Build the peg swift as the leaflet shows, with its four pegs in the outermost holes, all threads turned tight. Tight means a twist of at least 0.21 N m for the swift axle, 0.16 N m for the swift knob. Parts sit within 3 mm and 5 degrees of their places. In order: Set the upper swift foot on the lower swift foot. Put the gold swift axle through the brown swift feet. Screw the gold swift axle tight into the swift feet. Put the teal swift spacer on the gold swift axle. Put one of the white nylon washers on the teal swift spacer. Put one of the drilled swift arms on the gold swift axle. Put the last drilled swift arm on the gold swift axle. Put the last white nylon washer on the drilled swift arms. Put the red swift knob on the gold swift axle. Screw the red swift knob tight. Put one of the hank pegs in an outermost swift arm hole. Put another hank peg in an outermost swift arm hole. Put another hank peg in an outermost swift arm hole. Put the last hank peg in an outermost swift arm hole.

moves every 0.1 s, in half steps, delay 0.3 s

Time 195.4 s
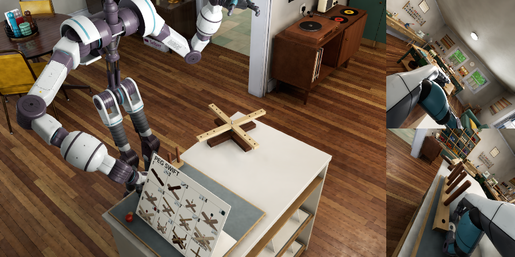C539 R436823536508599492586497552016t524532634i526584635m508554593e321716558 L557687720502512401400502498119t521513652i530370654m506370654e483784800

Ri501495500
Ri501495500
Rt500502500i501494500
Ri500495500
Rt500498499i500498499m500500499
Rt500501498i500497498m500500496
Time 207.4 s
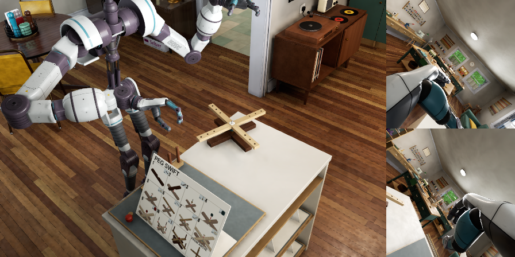C539 R461745564552570451579439498046t521525653i533591654m509591654e297714566 L557687719502512401400502498119t521513652i530370654m506370654e482784800

R421514401501518507500e447464527
R425522402510518513500e457468523
R428536404519518517500
R435540404525516517500
R440556411533514521500
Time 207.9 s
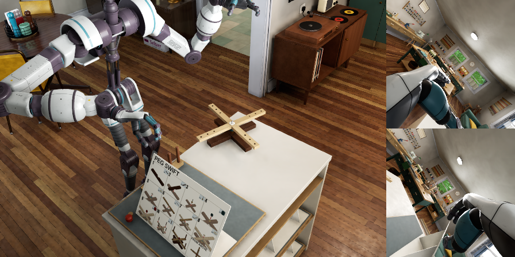C539 R439747538540572443581443485046t521525653i533591654m509592654e281704573 L557687719502512401400502498119t521513652i530370654m506370654e483784800

R449566417534512521500
R454572424535510520500
R461588433538508518500
R467602440538506518500
R475614452536504518500
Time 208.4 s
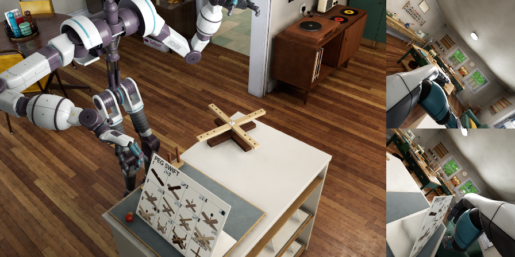C539 R422763515519590461586466462046t521525653i533591654m509592654e281702574 L557687719502512401400502498119t521514652i530370654m506370654e483784800

R482614462531502513500
R489602476524502510500e543530481
R493586486517502507500e537522485
R497560492509500504500
R496546498506500502500
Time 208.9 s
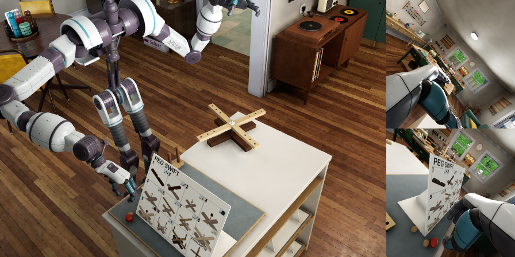C539 R414791502504600492588493453046t521525653i533591654m509592654e292711568 L557687719502512401400502498119t521513652i530370654m506370654e483783800

R500536500504500502500
R501528498
R500516500
hold
hold
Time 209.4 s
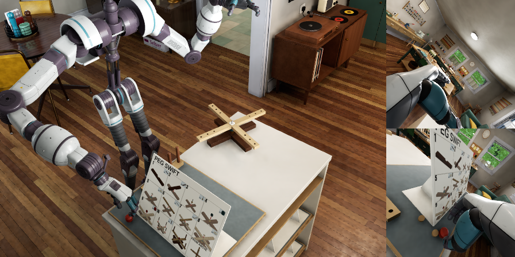C539 R414806501500600500588499452046t521525653i533591654m509592654e297715566 L557687719502512401400502498119t521514652i530370654m506370654e482783800

hold
R500500500502500501500
R502508496
R501522492
R501532492
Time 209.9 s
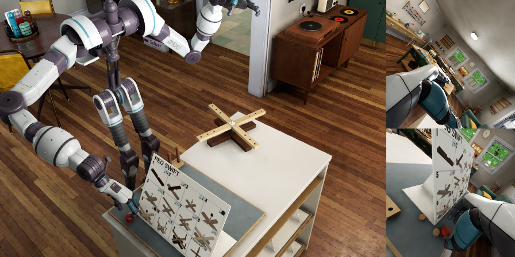C539 R414807501500600500588500452046t521525653i533591654m509592654e297715566 L557687719502512401400502498119t521513652i530370654m506370654e483783800

R502534494499500502500
R502530496
R500528500
R499520502
R499510502
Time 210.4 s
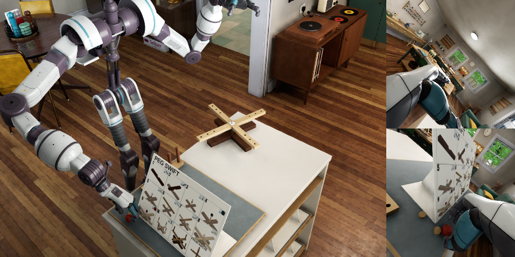C539 R414814500499600500588501452046t521525653i533591654m509592654e301718565 L557687719502512401400502498119t521513652i530370654m506370654e483783800

hold
hold
Rt500503500i500497500m500497500
Rt500505500i500496500m500495500
hold
Rt500504500i500496500m500495500
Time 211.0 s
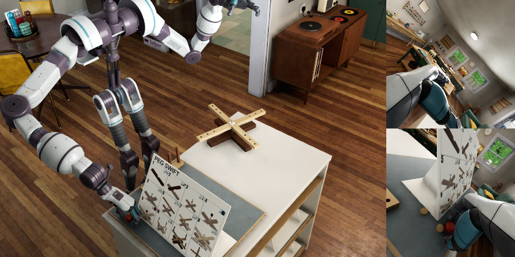C539 R414817500499600500588501452045t521525653i533591654m509591654e301719565 L557687719502512401400502498119t521514652i530370654m506370654e483783800

Rt500504500i500496500m500495500
Rt500504500i500496500
Rt500504500i500496500m500495500
Rt500504500i500496500m500495500
Rt500504500i500496500
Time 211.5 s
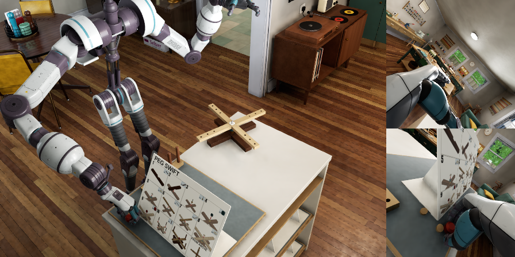C539 R414817500499600500588501452031t521532653i533584654m509583654e301719565 L557687719502512401400502498119t521514652i530370654m506370654e483783800

Rt500499500i500496500m500495500
Rt500507498i500498499m500497499
Rt502521494i499492497m500492496
Rt503534488i498487496m499487494
Rt504535487i498484495m499485493
R500492500i498483495m499484493
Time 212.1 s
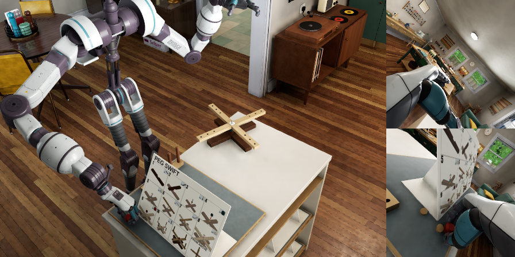C539 R414817500499600500588501452025t522534653i533580654m509578655e301719565 L557687719502512401400502498119t521514652i530370654m506370654e483783800

R500476500t503532488i498482494
R501458498
R502444501i497482494
R503432503496500498500
R504416506491502496500
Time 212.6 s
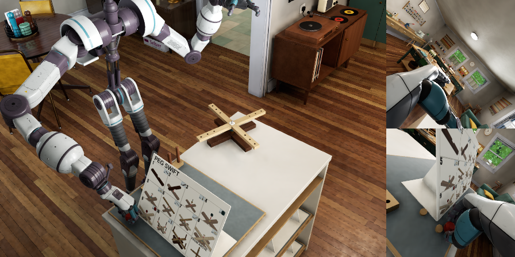C539 R414814500499600500588501452021t522538652i534581654m508578654e300718566 L557687719502512401400502498119t521513652i530370654m506370654e483783800

R510400511485500494500
R518388519478496490500e462458512
R528382527471490487500
R537382536464482487500
R547390542458476486500
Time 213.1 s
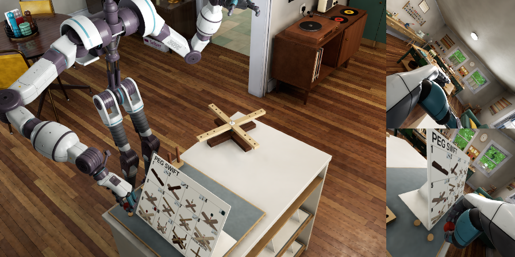C539 R416792501503600491588493453021t522538653i534581654m508578654e292709568 L557687719502512401400502498119t521514652i530370654m506370654e483784800

R556398548454470487500
R564412558454466487500
R573420564453464488500
R579432569456462492500
R584444573460462496500
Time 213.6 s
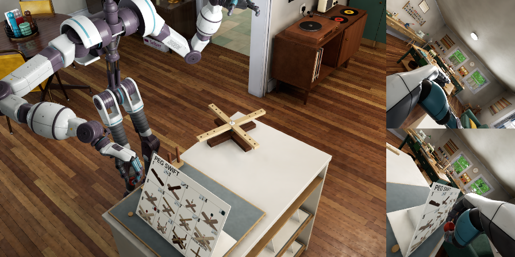C539 R428761511520588458592468479021t522538653i534581654m508578654e285704571 L557687719502512401400502498119t521514652i530370654m506370654e483784800

R586454574470462500500
R585462571480462507500e551496472
R584468569486464513500e562486468
R588476575487462516500e576484465
R591482581487458516500
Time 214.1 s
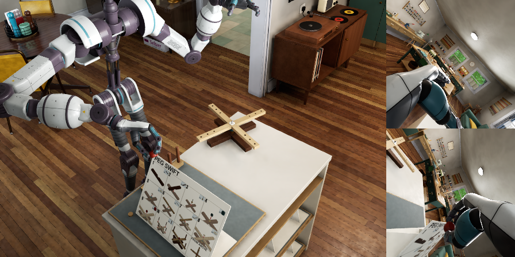C539 R451744529542569441591464523021t522538653i534581654m508578654e293706567 L557687719502512401400502498119t521513652i530370654m506370654e483784800

R592492585486458518500
R593496588486458518500
R592504590484458517500
R589510591483456514500
R586516594483456514500e609492484
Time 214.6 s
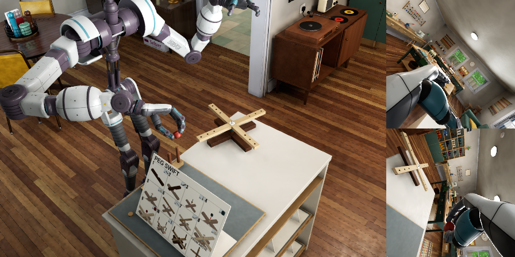C539 R475739551553568449579483559021t522538653i534581654m508578654e316702558 L557687719502512401400502498119t521514652i530370654m506370654e483784800

R582520592480458515500e613492490
R581526594478458515500e617498496
R579534595481458514500e619504501
R576536596480458515500e621504507
R574540595482458521500t502532488i497481494e631502515
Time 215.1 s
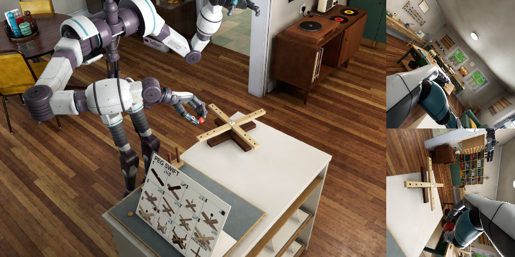C539 R498743576562568460550506586021t522538653i534581654m508578654e347701554 L557687719502512401400502498119t521514652i530370654m506370654e483783800

R573544594488458528500e641498526
R571548594492460534500e651498539
R568552595494460539500e659500555
R561558592496460544500e662504570
R554560587500464546500e658508583
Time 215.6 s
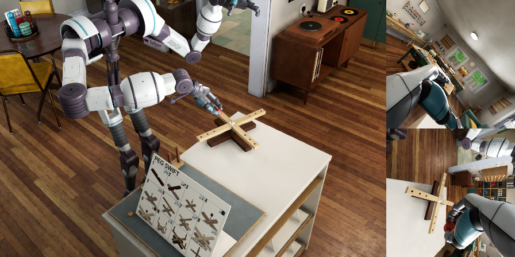C539 R518755602562575475509525596021t522538653i534581654m508578654e383702560 L557687719502512401400502498119t521513652i530370654m506370654e483783800

R548566580504470547500e651518595
R545570572507480549500e641528609
R539578567510490548500e628538618
R530580557508496543500e607544616
R522574540506500537500e586544609
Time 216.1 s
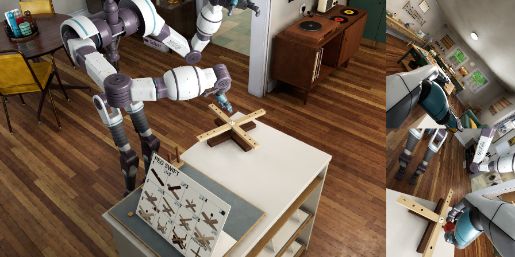C539 R532771626533594493467519592021t522538653i534581654m508578654e424706583 L557687719502512401400502498119t521514652i530370654m506370654e483783800

R510562522502502525500e556536578
R503544508499502513500
R499520497
hold
R498502499
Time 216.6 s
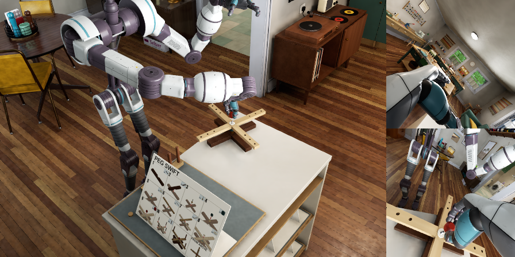C539 R537790638501600501460500592021t522538653i534581654m508578654e444716607 L558687720502512401400502498119t521513652i530370654m506370654e483783800

hold
R502502501
R502506501
R502510501
R502510501
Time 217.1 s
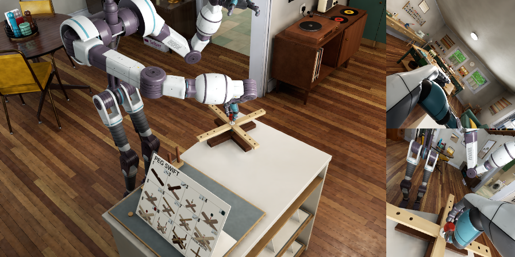C539 R536792638500600500461500592021t522538653i534581654m508578654e444717607 L557687719502512401400502498119t521514652i530370654m506370654e483784800

R504510500
R503510499
R502512501
R500510500
R498500499
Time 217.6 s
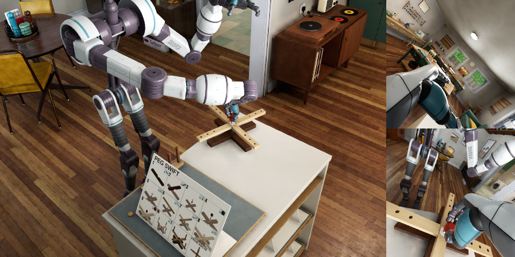C539 R537794638500600500461500592021t522538653i534581654m508578654e445718609 L557687719502512401400502498119t521514652i530370654m506370654e483784800

hold
hold
hold
hold
hold
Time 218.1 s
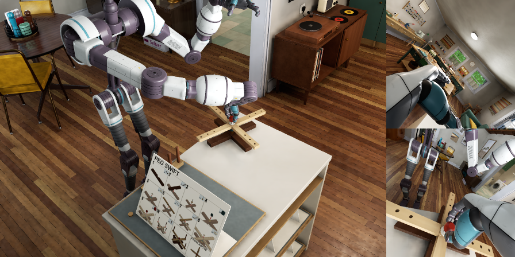C539 R537795638500600500461500592021t522538653i534580654m508578654e445719609 L557687719502512401400502498119t521514652i530370654m506370654e483784800

R502500501
R502504501
R500508500
R500512500
R500500500
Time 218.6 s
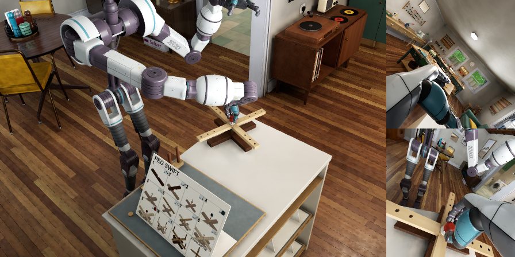C539 R537795638500600500461500592021t522538653i534580654m508578654e445719609 L557687719502512401400502498119t521514652i530370654m506370654e483784800

R502492501
hold
hold
hold
hold
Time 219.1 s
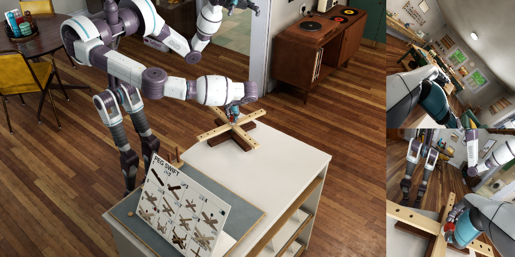C539 R537795638500600500461500592021t522538653i534580654m508578654e445719609 L557687719502512401400502498119t521514652i530370654m506370654e483783800

hold
R500502500
Ri497480493m500485494
R500504500
R500504500
R500504500
R500504500
R500504500
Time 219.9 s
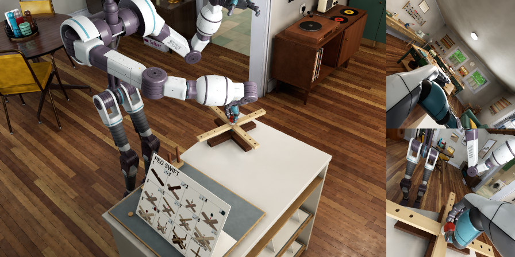C539 R537796638500600500461500592021t521538653i534580654m508578654e445719609 L557687719502512401400502498119t521514652i530370654m506370654e483784800

R500504500
hold
R500504500
R500504500
R500504500
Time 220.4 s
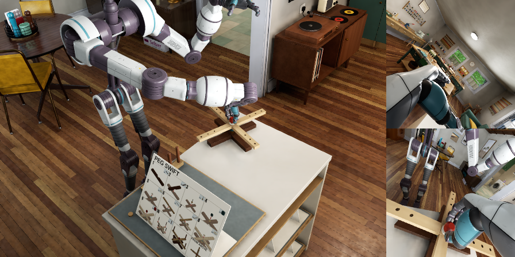C539 R537797638500600500461500592021t522538653i534580654m508578654e445720610 L557687719502512401400502498119t521514652i530370654m506370654e483784800

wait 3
R500502500
R500500500
hold
R499498502
R501496503
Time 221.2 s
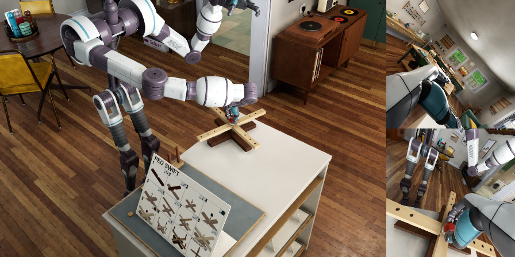C539 R537797638500600500461500592021t521538653i534580654m508577654e445720610 L557687719502512401400502498119t521514652i530370654m506370654e483784800

R502498501
R502500501
R500504500
R500506500
R502508501
hold
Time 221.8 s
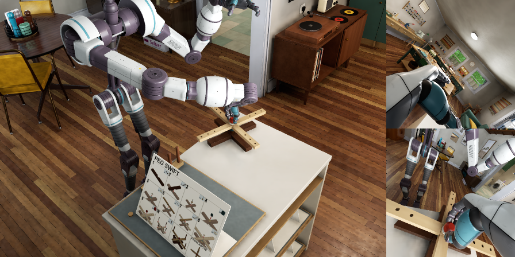C539 R537797638500600500461500592021t521537653i534580654m508577654e445720610 L557687719502512401400502498119t521514652i530370654m506370654e483783800

hold
R500506500
hold
R500504500
R502502501
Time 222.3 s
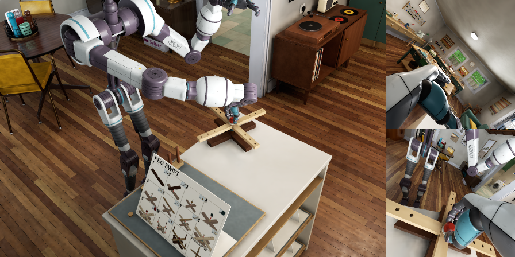C539 R537797638500600500461500592021t521537653i534580654m508577654e445720610 L557687719502512401400502498119t521513652i530370654m506370654e483784800

R503500499
R502500496
R502498496
R501496498
R499498502
R499500502
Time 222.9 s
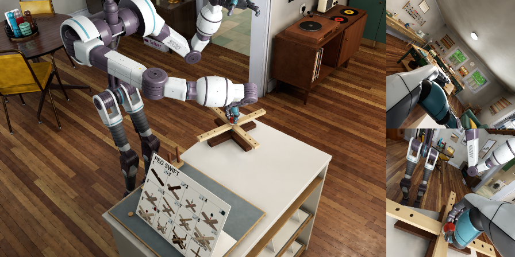C539 R537797638500600500461500592021t521537653i534580654m508577654e445720610 L557687720502512401400502498119t521514652i530370654m506370654e483784800

R499502502
R497506501
R500508500
R500508500
R498508499t504533488i496481493m500486494
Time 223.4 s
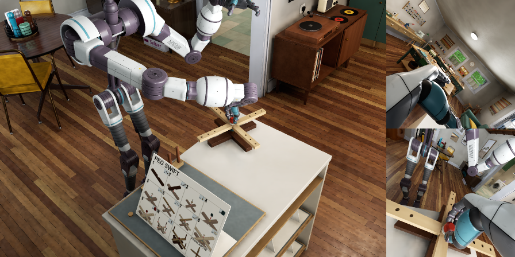C539 R537797638500600500461500592021t521537653i534580654m508577654e445720610 L557687719502512401400502498119t521514652i530370654m506370654e483783800

R498506499
R498504499
hold
R500504500 L500498500
R499502497
